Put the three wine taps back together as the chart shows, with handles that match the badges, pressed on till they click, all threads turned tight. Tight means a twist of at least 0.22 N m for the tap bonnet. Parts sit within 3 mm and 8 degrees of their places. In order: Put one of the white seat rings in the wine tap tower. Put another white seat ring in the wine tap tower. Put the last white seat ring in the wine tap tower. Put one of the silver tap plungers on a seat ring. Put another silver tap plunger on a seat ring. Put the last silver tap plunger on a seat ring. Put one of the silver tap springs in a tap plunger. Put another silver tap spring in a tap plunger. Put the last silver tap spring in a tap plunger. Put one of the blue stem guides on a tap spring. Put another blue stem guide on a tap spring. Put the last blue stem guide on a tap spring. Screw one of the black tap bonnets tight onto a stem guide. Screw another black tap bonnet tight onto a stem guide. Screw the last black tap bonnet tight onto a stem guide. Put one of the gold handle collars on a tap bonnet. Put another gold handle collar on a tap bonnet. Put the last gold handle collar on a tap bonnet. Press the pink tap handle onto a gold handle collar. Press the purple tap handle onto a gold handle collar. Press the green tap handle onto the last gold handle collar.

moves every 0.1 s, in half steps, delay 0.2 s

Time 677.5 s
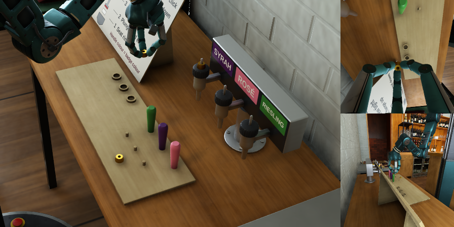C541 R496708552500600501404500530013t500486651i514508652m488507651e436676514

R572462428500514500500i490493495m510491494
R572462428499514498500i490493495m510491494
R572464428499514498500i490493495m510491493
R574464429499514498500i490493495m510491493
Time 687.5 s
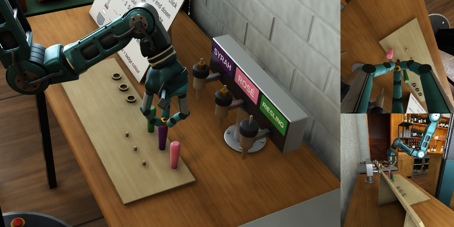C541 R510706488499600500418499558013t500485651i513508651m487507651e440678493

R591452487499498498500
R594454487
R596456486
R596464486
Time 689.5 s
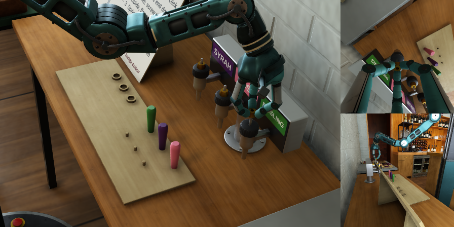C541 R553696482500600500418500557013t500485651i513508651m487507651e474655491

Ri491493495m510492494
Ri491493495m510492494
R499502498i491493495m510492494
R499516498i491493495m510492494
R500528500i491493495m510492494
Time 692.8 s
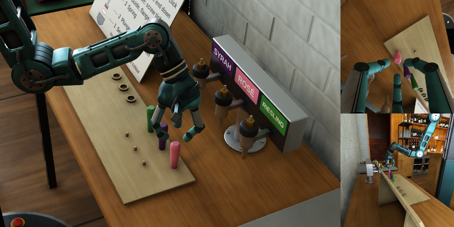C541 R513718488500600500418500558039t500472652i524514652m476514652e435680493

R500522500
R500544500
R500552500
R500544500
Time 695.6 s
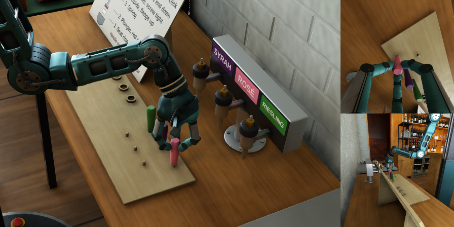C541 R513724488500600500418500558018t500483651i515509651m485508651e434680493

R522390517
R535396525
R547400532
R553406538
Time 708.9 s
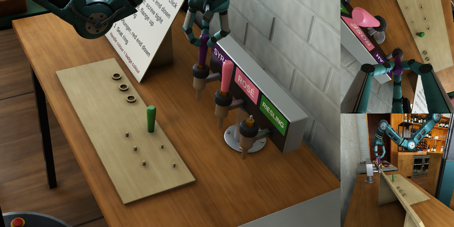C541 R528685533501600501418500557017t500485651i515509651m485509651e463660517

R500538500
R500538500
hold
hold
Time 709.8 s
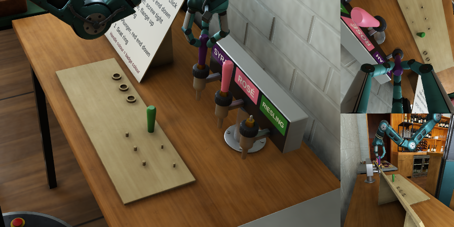C541 R528685533501600500418500557017t500485650i515509650m485509651e463660517

R500496500
hold
hold
Rt500517491i478487486m522487486
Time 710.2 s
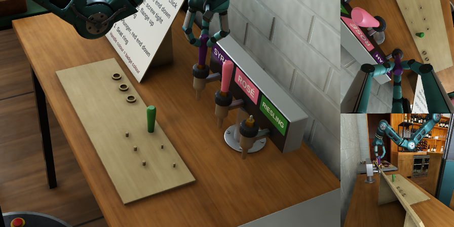C541 R528685533500600500418500557017t500484651i515509651m485509651e463660517

Rt500500499i499500500m501500500
Rt500499500i501500500m499500500
Rt500499500i501500500m499500500
Rt500499499i501500499m499500499
Rt500498499i501501499m499501499
Rt500492500i506503500m494503500
Rt500492502i507504501m494504501
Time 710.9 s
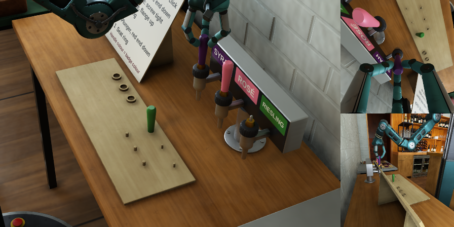C541 R528685533500600500418500557024t500481651i518510651m482510651e463660517

Ri505503501
Rt500497501
hold
hold
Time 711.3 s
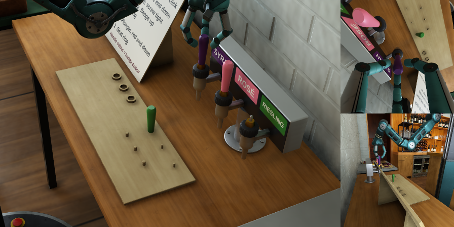C541 R528685533500600500418500557038t500473652i524514652m476514652e463660517

R499474498t500499500
R492452495
R466458484
R437486472500498500500
R421522465
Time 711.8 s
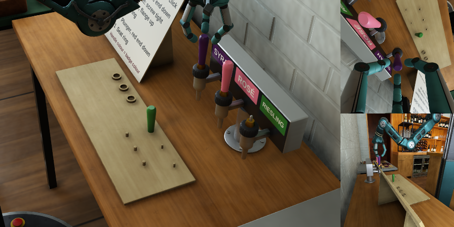C541 R527678532500600500418500557039t500472652i524514652m476514652e463659518

R422550464
R429570467
R437580472
R446586475
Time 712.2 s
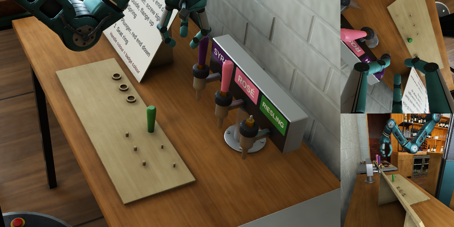C541 R511684526501600500417500556039t500472652i524514652m476514652e450671511

R455590479
R466594484500498500500
R475594490
R487578494
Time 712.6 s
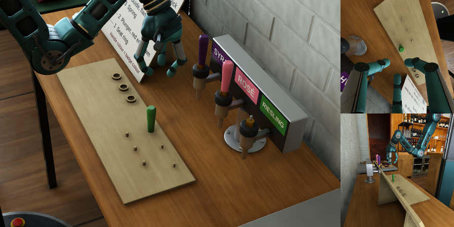C541 R500703521500600500417500556039t500472652i524514652m476514652e434679503

R496554498
R500530500
R500514500
hold
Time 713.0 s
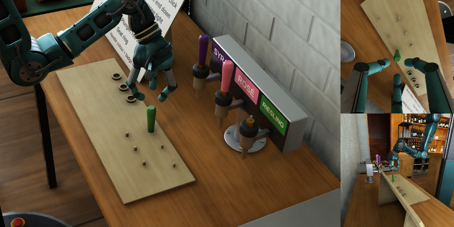C541 R498717520500600500417500555039t500472652i524514652m476514652e428681500

hold
hold
R500522500
R500544500
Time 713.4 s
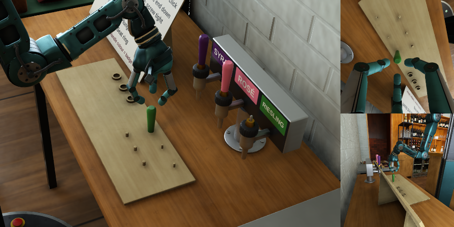C541 R498718520500600500417500555039t500472652i524514652m476514652e428681500

R500550500
R500544500
R500532500
R500518500500500500500
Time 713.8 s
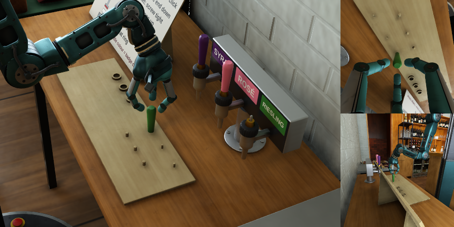C541 R498727520500600500417500555039t500472652i524514652m476514652e426681499

R500508500
hold
hold
hold
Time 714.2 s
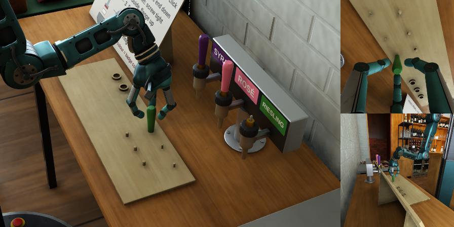C541 R498730520500600500417500555039t500472652i524514652m476514652e426682499

Rt500505500i496498500m504498500
Rt500511500i491495500m509495500
Rt500509500i493496500m507496500
Rt500506498i491495497m509495497
Rt500501500i499499500m501499500
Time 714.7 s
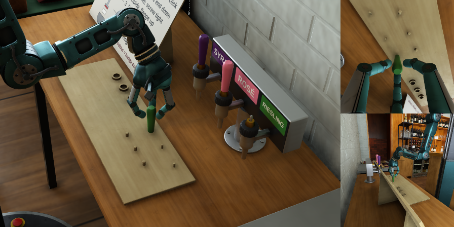C541 R498730520500600500417500555024t500480652i518510652m482510652e425682499

Rt500506498i493496497m507496497
Rt500516493i482489490m519489490
Rt500524486i471483479m529483479
Rt500524485i470483477m530482477
Rt500523486i471483478
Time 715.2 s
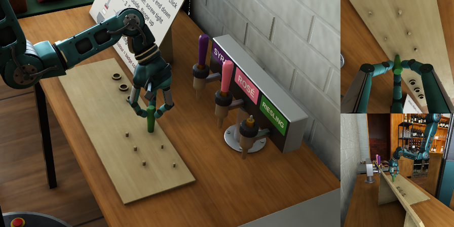C541 R498730520500600500417500555019t500483652i516509652m484509652e425682499

hold
Ri471483479
hold
R500486500
R500462500
R503436498
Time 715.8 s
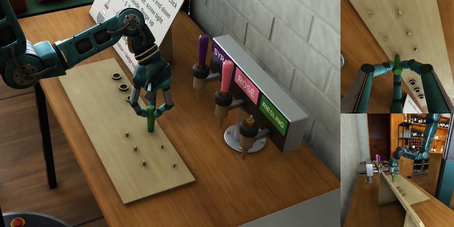C541 R498730520500600500417500555018t500484651i515509651m485509651e426682499

R508414495
R519404488
R531406478
R544412469
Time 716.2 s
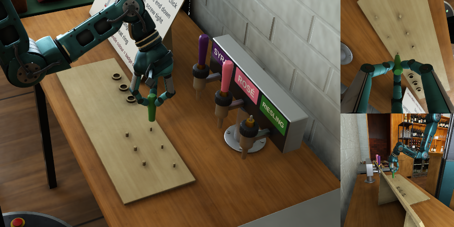C541 R499715519500600500417500555018t500484651i515509651m485509651e430680501

R555420463
R561428458
R566436455500502500500
R570442453
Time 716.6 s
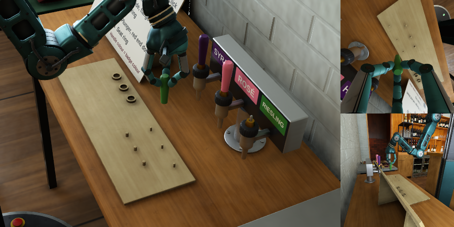C541 R509697512500600500417500555018t500484651i515509651m485509651e445675503

R573446451
R575450450
R578454448
R579458445
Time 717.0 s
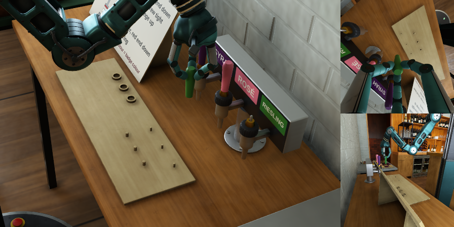C541 R524685502500600500417500556018t500484651i515509651m485509651e460667500

R579462445
R579468445
R582476446499502498500
R568492454
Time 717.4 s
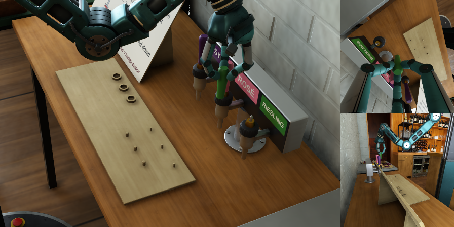C541 R540677490499600500417499556018t500484651i515509651m485509651e474655495

R541514471
R519524488
R505516497
R500506500
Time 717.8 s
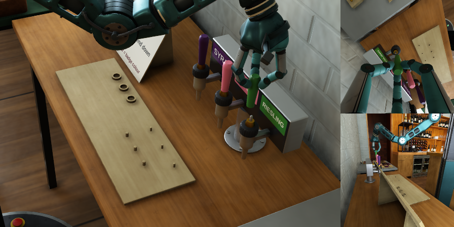C541 R552677482499600500418499557018t500484651i515509651m485509651e479649491

hold
hold
R500512500
R500522500
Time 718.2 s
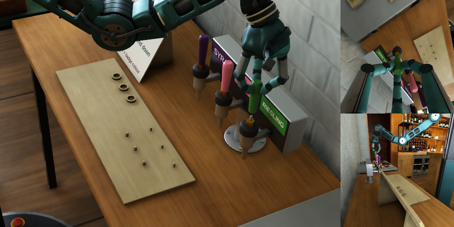C541 R553678481500600500418500557018t500484651i515509651m485509651e479649491

R500522500
R500516500
hold
hold
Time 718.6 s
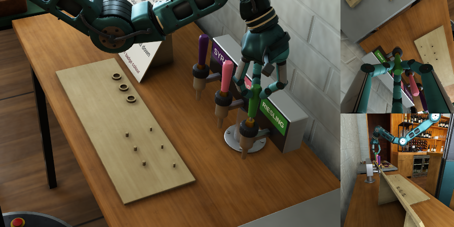C541 R553682481500600500418500557018t500484651i515509651m485509651e478651491

hold
R500500500
R500502500t500526484i466481473m534481472
R500508500t500530480i462479467m538479466
R500514500i462479466m539478465
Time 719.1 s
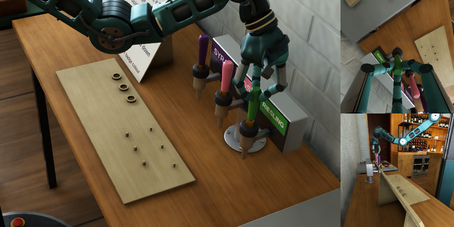C541 R553683481500600500418500557018t500484651i515509651m485509651e477651491

R499518498i462479466m539478465
R499518498t500530480i462479466m539478465
R498522501
R498528501
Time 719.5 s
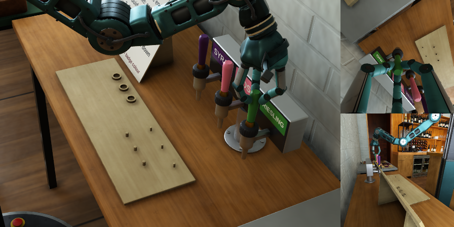C541 R553685481501600500418501557017t500484651i515509651m485509651e477652491

R500534500
R500536500t500531479m538478466
R500538500
hold
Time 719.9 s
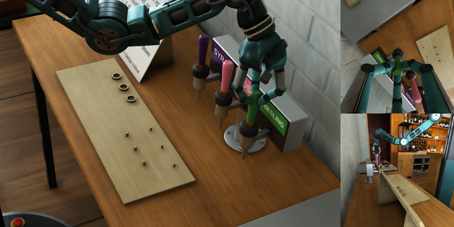C541 R553685481502600500418502557017t500484650i515509650m485509650e477652491

hold
R500526500
R500514500
R500506500
R500500500
R498498501
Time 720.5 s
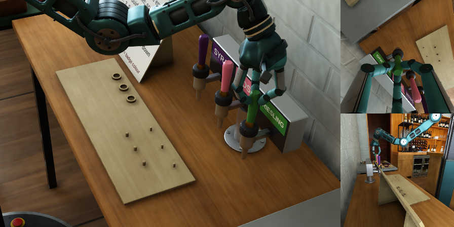C541 R553685481501600500418501557017t500484650i515509650m485509651e477652491

R498496501
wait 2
Rt500517491i478487486m522487486
Rt500499500i499500500m501500500
R500496500i501500500m499500500
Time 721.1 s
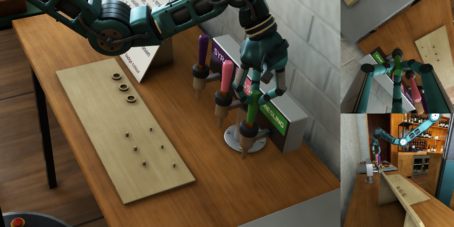C541 R553685481500600500418500557018t500484651i515509651m485509651e477652491

Rt500499500m499500500
Rt500499499i501500499m499500499
Rt500498499i501501499m499501499
Rt500492500i506503500m494503500
Rt500492501i508504501m493504501
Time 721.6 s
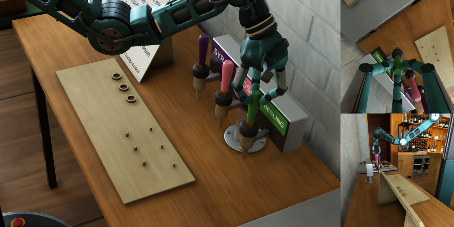C541 R553685481500600500418500557024t500481651i518510651m482510651e477651491

Ri505503501m495503501
Rt500497501
hold
Ri500500501
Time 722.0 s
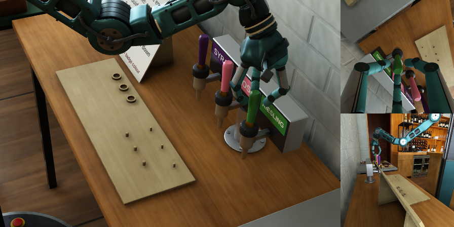C541 R553684481500600500418500557039t500472652i524514652m476514652e477651491

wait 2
R479490490t500494501i505503500m494504501
R455478479t500488501i510506500m489506501
R432468468t500486500i513507500m487507500
R419464462
R413468456
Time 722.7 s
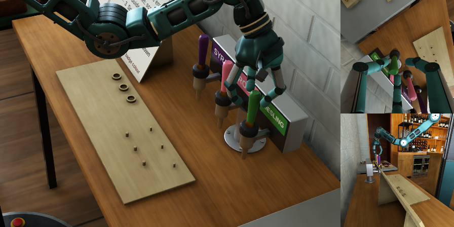C541 R547682479501600500418501557055t500464653i530518653m469518653e473656489

R415476457
R436496467
R461514480
R483518492
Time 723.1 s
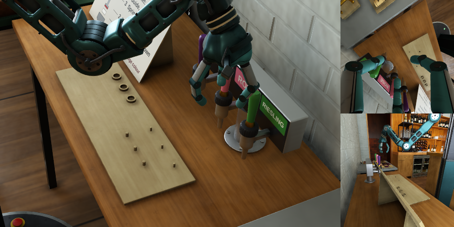C541 R529675470501600500418501557070t500457652i537522653m463522652e465663485

R496510498
R500504500
hold
hold
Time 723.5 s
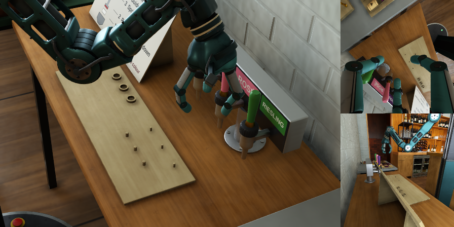C541 R526678468500600500418500557070t500457652i538522653m463522652e463665484

hold
hold
hold
hold
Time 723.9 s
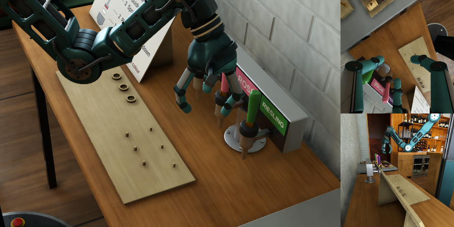C541 R526678468500600500418500557070t500457652i538522653m463522652e463665484

hold
hold
hold
hold
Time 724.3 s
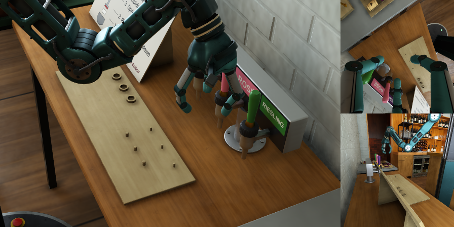C541 R526678468500600500418500557070t500457652i538522653m463522652e463665484

done
